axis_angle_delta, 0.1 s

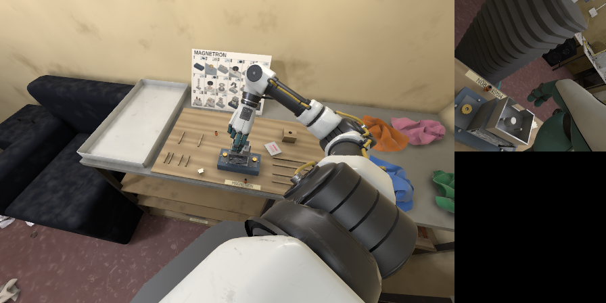R 343 -370 173, 17 11 -98, -55 84 0, 81, tips 15 -2 124, 24 95 126, 7 94 125, -10 40 63, -22 40 57. Base. Head -41 53. Camera 47 -54 677, 45 -39 -80, -65 -76 0

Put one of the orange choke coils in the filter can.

position: 1.2 -0.2 1.5; rotation: -0.03 0.13 -0.99 6.8; gripper: 8.0; thumb: 0.0 0.1 0.0; index: 0.0 0.0 0.0; middle: 0.0 0.1 0.0; ring: 0.0 0.0 0.1; little: 0.0 0.0 0.2
head: 0.1 0.0
